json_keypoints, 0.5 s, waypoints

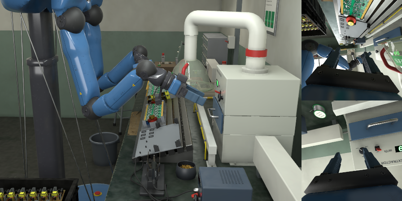R 590 -401 253, 89 -3 -45, 3 100 0, 68. L 378 -74 233, 20 -85 -48, 96 6 28, 68. Base. Camera 452 -1659 608, -3 96 -28, 100 4 0
{"right": {"points": [482.4, -398.3, 306.8, 588.4, -445.2, 253.0, 590.9, -357.3, 253.0]}, "left": {"points": [354.7, 28.8, 290.3, 420.5, -70.9, 244.9, 336.3, -76.6, 220.3]}, "base": [0.0, 0.0, 0.000]}

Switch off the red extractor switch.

{"right": {"points": [480.7, -295.0, 307.2, 598.0, -339.7, 282.8, 598.4, -251.7, 282.6]}, "left": {"points": [354.6, 28.6, 290.3, 420.4, -71.0, 244.9, 336.2, -76.7, 220.3]}, "base": [0.2, -0.2, 0.000]}
